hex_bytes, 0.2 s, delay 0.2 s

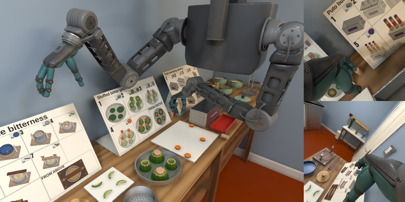R -278 203 575, 0 100 0, -63 0 -77, 96, tips 15 -12 123, 21 106 124, 4 106 125, -13 107 122. L 158 513 1045, -4 100 -5, 70 0 -71, 47, tips 15 -16 124, 23 -77 125, 6 -78 126, -10 -40 66. Camera 1427, 0 40 92, 100 0 0

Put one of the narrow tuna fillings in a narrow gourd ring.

8008008008008008000008008008008008008008008008008008008007FA7748098047ED7FC828800800800800800800800800800800800800
